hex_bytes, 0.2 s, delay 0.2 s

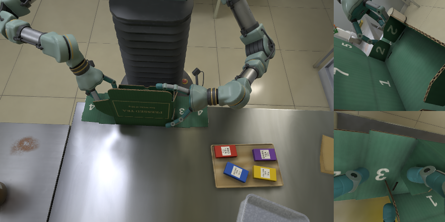R -208 746 418, 39 88 -27, 86 -45 -23, 56, tips 0 -37 147, 31 16 146, -32 18 147. L 12 705 399, -96 28 7, 21 48 85, 142, tips 0 90 142, 78 -45 142, -79 -46 141. Base. Camera 789, 2 89 45, 100 -2 0

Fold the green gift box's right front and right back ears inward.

8098B88408C48027DB87A8007E180082F82B7FE7DA8197FF800800800800800800000800800800800800800800800800800800800
